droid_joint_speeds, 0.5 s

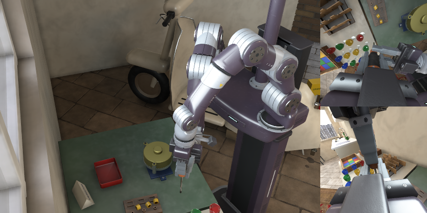R joints -41 41 52 93 1 -93 0, 433 131 252, 76 64 -6, 65 -76 0, 26. L joints -8 19 24 100 1 37 -42, 436 134 284, 0 -1 -100, -76 -65 1, 30. Torso joints 839. Base. Camera 979 790 1246, -44 -64 -63, -83 56 0

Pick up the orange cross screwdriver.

[0.00, 0.00, 0.00, 0.00, 0.00, 0.00, 0.00, 0.36, 0.00, 0.00, 0.00, 0.00, 0.00, 0.00, 0.00, 0.78, 0.000, 0.000, 0.000, 0.000]
